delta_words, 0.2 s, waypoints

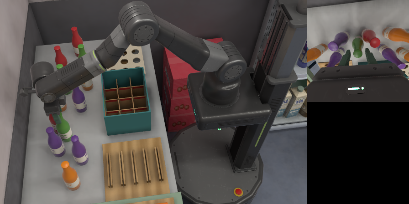R -365 1083 765, 0 100 0, -14 0 99, 46. Base. Camera 1238, 0 79 61, 100 0 0

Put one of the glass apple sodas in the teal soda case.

R down 13 away 1 B500500500
